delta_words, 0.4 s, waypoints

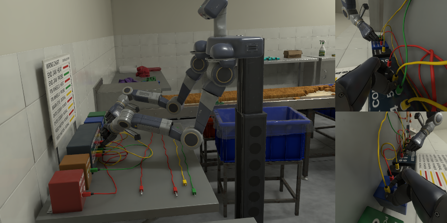R -374 527 1761, -70 72 -6, 13 3 -99, 8, tips 18 31 124, 16 62 126, 7 45 63, -10 43 56, -22 42 51. L -343 526 1448, -72 70 -3, 5 0 -100, 7, tips 19 -31 124, 16 -61 126, 6 -45 63, -10 -43 56, -22 -42 51. Base. Camera 589, -1 25 97, 100 5 0

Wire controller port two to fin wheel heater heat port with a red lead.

R right 22 up 25 away 6 cw 10 open 3t497498500i500503500m500498509r500497508l500499506 L right 21 up 24 near 17 ccw 5 open 4t496503500i499496500m500503508r500504507l500501506 B499500500
